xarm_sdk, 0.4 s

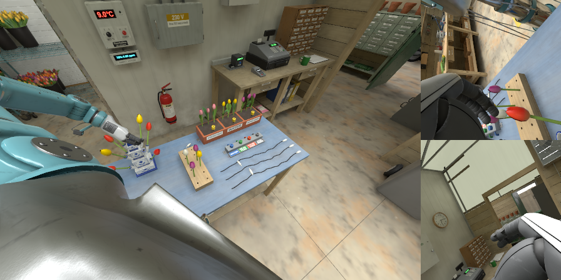R 434 -153 855, 57 79 -22, 81 -51 28, 96, tips 15 -12 123, 21 106 124, 4 106 125. L 241 559 307, 51 5 -86, 0 100 6, 35, tips 15 -22 124, 21 -72 125, 4 -72 126. Base. Head 34 49. Camera 83 44 777, 55 37 -75, 56 -83 0
right.set_servo_cartesian([434.3, -153.2, 854.5, 128.5, -69.4, 107.4])
right.set_gripper_position(850)
right.move_thumb(15.0, -12.0, 123.1)
right.move_index(21.2, 105.6, 124.3)
right.move_middle(4.0, 106.3, 125.3)
left.set_servo_cartesian([240.5, 559.0, 307.4, 176.2, 30.8, 178.1])
left.set_gripper_position(312)
left.move_thumb(14.9, -21.7, 124.5)
left.move_index(21.5, -71.9, 125.4)
left.move_middle(3.8, -72.0, 125.6)
base.move(0.0, 0.0, 0.0)
head.move(34.3, 48.6)

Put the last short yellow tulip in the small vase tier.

right.set_servo_cartesian([434.6, -153.0, 854.5, 128.5, -69.4, 107.4])
left.set_servo_cartesian([316.3, 502.1, 280.4, 177.2, 26.5, 174.2])
left.set_gripper_position(311)
left.move_thumb(15.5, -22.0, 124.5)
left.move_index(21.5, -71.4, 125.4)
left.move_middle(3.9, -71.3, 125.6)
base.move(0.0, -0.2, 0.0)
